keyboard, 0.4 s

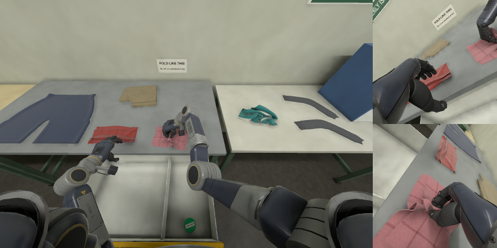R -99 637 435, -2 100 0, -99 -2 12, 1, tips 16 41 123, 21 57 125, 4 55 125, -13 52 122, -28 53 109. L -339 559 298, 1 92 38, 1 38 -92, 69, tips 15 -5 124, 21 -89 125, 4 -89 125, -13 -90 121, -27 -92 108. Base. Head 0 50. Camera 1493, 0 77 64, 100 0 0

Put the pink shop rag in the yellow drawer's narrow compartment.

R> a1 r37 s2 x1 index 0 -1 0
